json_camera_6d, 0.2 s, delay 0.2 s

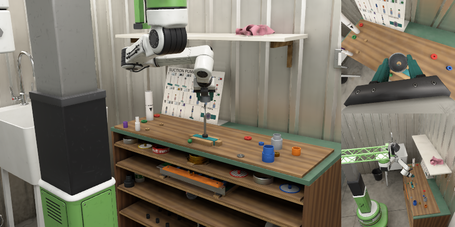R 160 -77 1704, 11 50 86, 99 0 -13, 48. Base. Camera 607, -3 -97 -26
{"arm": {"position": [0.160, -0.077, 1.704], "rotation": [0.068, -0.865, 0.498, 0.991, 0.002, -0.132], "gripper": 0.048}, "base": [0.000, 0.000, 0.000]}

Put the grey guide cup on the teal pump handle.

{"arm": {"position": [0.159, -0.063, 1.707], "rotation": [0.068, -0.865, 0.498, 0.991, 0.002, -0.132], "gripper": 0.038}, "base": [0.000, 0.000, 0.000]}
